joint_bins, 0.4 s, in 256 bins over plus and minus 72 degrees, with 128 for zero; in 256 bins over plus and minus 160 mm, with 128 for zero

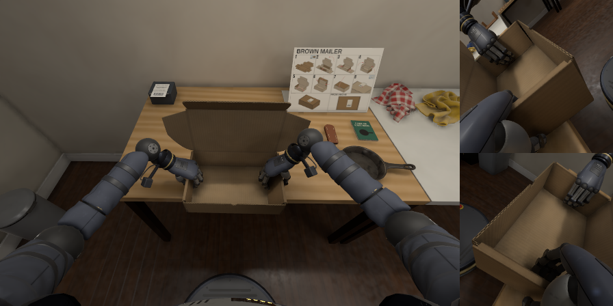R joints 35 32 -44 82 71 -83 -57, 480 -171 817, -14 -18 -97, 2 98 -18, 39, tips 16 24 123, 21 77 125, 4 79 125, -13 80 121, -28 77 109. L joints 28 28 -35 80 74 -77 -74, 491 147 797, 2 -2 -100, 6 100 -2, 3, tips 16 -39 123, 19 -57 124, 5 -57 124, -12 -57 120, -28 -56 109. Torso joints 760. Base. Head 0 52. Camera 124 0 1465, 62 0 -79, 0 -100 0

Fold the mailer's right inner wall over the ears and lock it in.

128 128 128 128 128 128 127 82 128 131 128 128 126 128 128 126 128 128 127 128 128 126 128 128 128 128 128 128 128 128 1 128 128 128 128 128 128 128 128 128 128 128 128 128 128 128 128 128 128 128 128 128
